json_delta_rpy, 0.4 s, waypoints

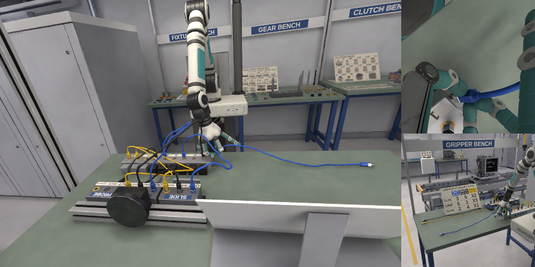R 448 45 52, 2 25 -97, 100 -6 0, 12, tips 0 -14 133, 100 -32 140, 8 12 130, -6 13 131, -89 -29 145. Base. Camera 1152 87 473, -90 -14 -41, -10 99 -11

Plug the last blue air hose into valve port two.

{"arm": {"position": {"x": 6.8, "y": -7.4, "z": 6.0}, "rotation": {"roll": -0.4, "pitch": -0.1, "yaw": -0.2}, "grip": 0.00, "thumb": {"thumb_x": 0.0, "thumb_y": 11.5, "thumb_z": -9.0}, "index": {"index_x": -0.2, "index_y": 0.0, "index_z": 0.2}, "middle": {"middle_x": -3.6, "middle_y": -6.9, "middle_z": -4.3}, "ring": {"ring_x": 2.8, "ring_y": -7.8, "ring_z": -5.9}, "little": {"little_x": -0.7, "little_y": 0.1, "little_z": 0.1}}, "base": {"forward": 0.0, "left": 0.1, "turn_left": 0.0}}
